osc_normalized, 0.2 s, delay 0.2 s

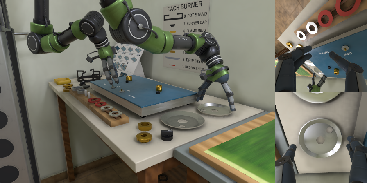R 633 -192 858, 0 0 -100, -21 98 0, 126, tips 0 -77 144, 12 76 145, -12 76 145. L 286 8 950, 17 -35 -92, 47 85 -24, 45, tips 0 30 144, 12 -33 146, -12 -33 146. Base. Camera 54 -797 1131, 37 89 -27, 92 -39 -3

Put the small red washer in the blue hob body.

[0.000, 0.000, 0.000, 0.000, 0.000, 0.000, -1.00, 0.000, 0.000, 0.000, 0.000, 0.000, 0.000, 0.000, 0.000, 0.000, -0.082, 0.032, -0.125, 0.164, -0.033, -0.442, 0.17, 0.000, 0.049, 0.013, 0.000, -0.036, 0.008, 0.000, -0.036, 0.008, 0.000, 0.000, 0.000]
